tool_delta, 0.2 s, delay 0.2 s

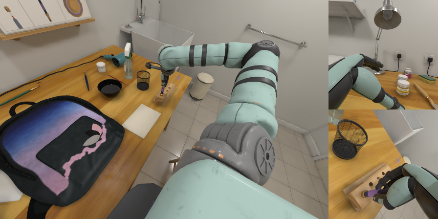R 69 403 514, 1 99 -15, 25 15 96, 7, tips 12 27 103, 20 46 103, 3 47 104. L -456 415 -307, -30 43 85, 91 41 11, 81, tips 13 10 103, 18 -89 104, 3 -89 105. Base. Head -55 43. Camera 534, 14 75 64, 98 -18 0

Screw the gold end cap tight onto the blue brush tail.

R501501496500501501503t500499500i500501500m500502500 L501500503500500500500 B500500500 E500500
